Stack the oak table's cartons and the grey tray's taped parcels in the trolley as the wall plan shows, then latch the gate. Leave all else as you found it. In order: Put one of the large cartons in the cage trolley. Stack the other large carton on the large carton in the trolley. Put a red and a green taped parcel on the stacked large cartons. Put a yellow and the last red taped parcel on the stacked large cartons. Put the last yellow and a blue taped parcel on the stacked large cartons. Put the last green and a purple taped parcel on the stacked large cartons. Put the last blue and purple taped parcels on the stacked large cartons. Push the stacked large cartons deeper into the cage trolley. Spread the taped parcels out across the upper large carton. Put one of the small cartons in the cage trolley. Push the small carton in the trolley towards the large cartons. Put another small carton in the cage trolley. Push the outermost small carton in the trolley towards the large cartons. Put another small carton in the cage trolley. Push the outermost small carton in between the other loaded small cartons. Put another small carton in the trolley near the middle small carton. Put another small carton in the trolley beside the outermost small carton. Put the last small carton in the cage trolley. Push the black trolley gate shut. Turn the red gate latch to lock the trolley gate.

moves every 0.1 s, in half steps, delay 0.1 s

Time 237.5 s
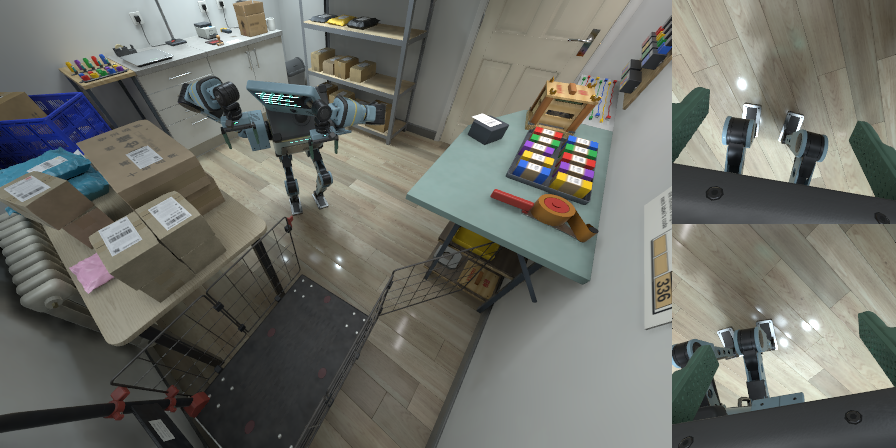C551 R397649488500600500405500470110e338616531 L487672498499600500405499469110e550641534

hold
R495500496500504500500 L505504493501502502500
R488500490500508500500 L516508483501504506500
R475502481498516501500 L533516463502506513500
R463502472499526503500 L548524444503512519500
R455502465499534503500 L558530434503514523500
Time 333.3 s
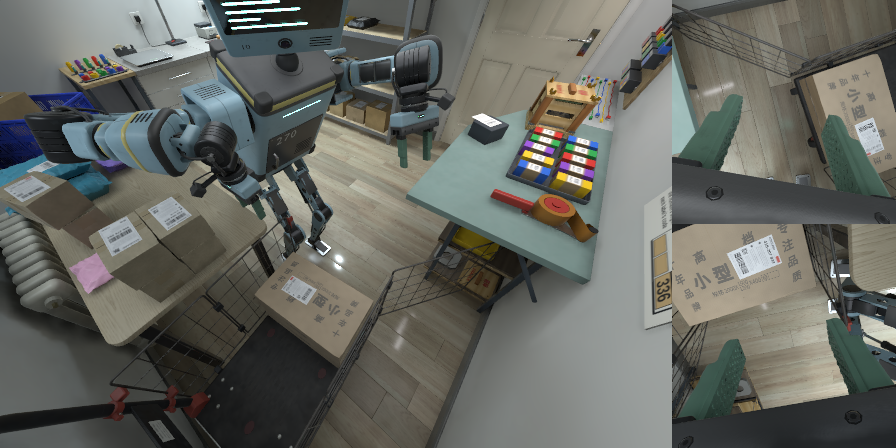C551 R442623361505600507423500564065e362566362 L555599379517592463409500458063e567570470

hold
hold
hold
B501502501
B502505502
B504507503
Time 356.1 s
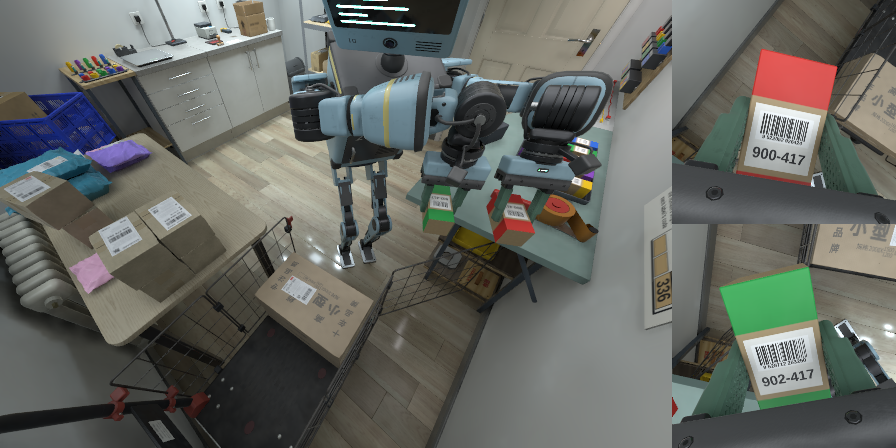C551 R552600336497599490403500523051e489563374 L589600325490592461403500524051e642573408

B509467447
B509468450
B508470453
B507472456
B507475460
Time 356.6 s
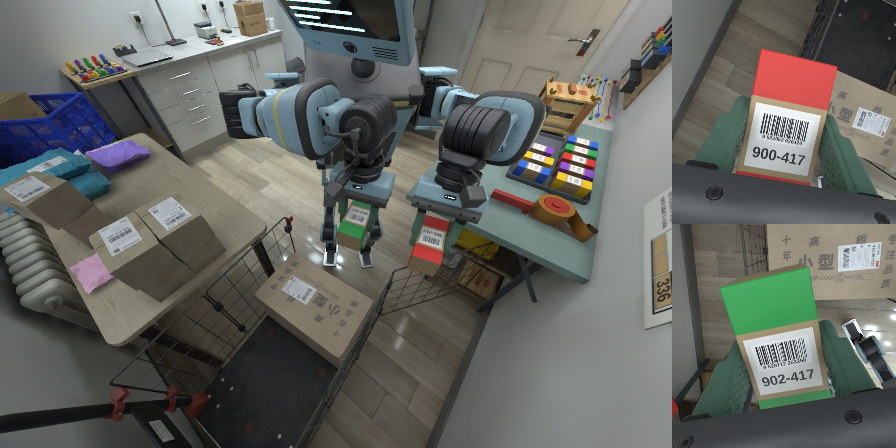C551 R503600329495599491410500543051e446563379 L537600310482592464410500544051e602573378

B507477463
B506479466
B505481470
B504484474
B504486478
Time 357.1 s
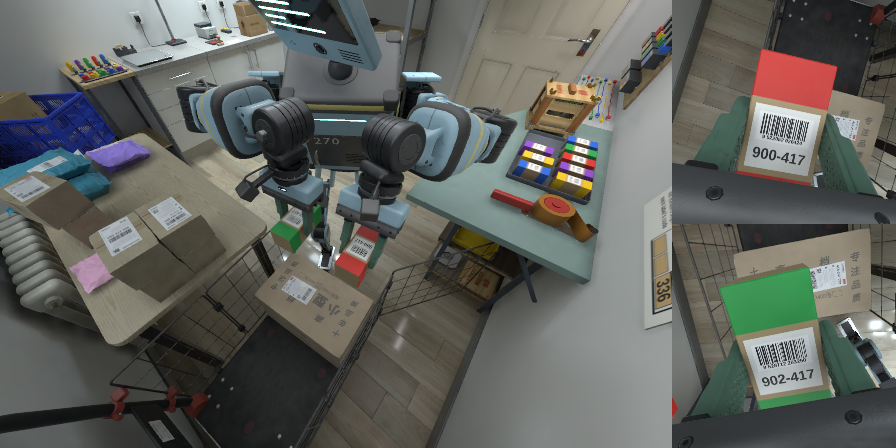C551 R474600329494599492416500554051e423563386 L505600306478592467416500554051e578573365

B504489482
B503492486
B502494491
B501496495
hold
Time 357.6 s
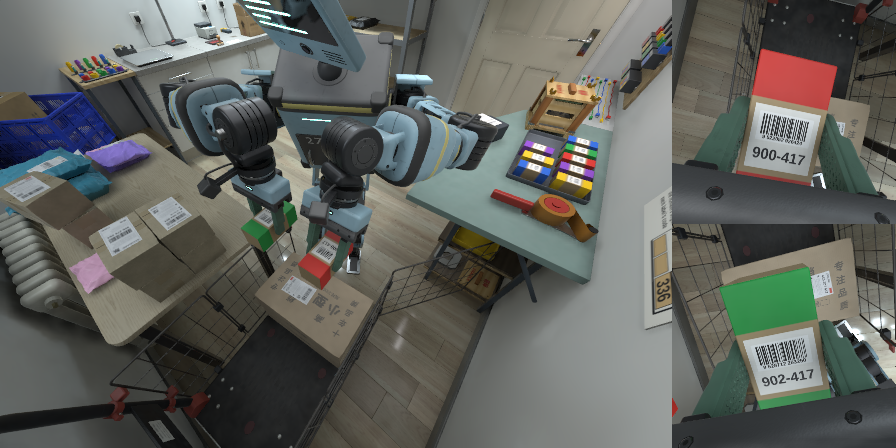C551 R463600330494599492419500558051e416563389 L494600305477592468419500558051e569573361

hold
hold
R501522502 L501522502
R501548502 L501546502
R502576499 L502576499
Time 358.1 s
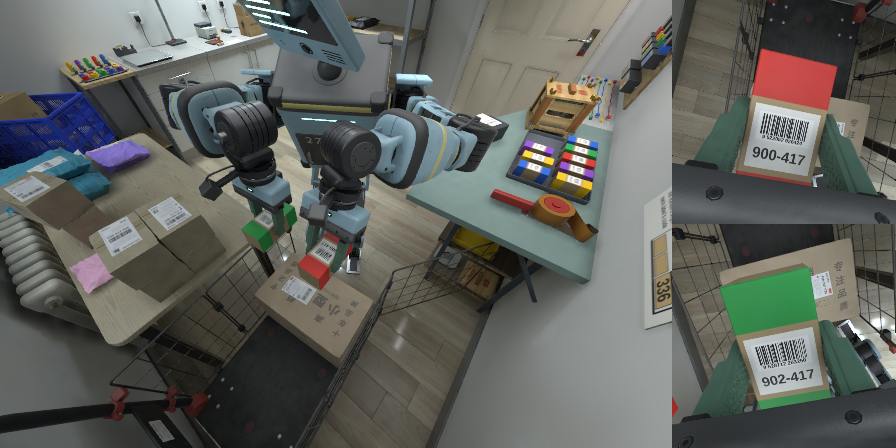C551 R463604330494599492419500558051e415564389 L493603306476592468419500558051e569574361

R503594501 L504594500
R504606503e483546493 L504606503
R504606503e487544493 L504604503e513528498
R504602503e492548493 L504604503e513552500
R504606503e495552494 L504604503e511566499
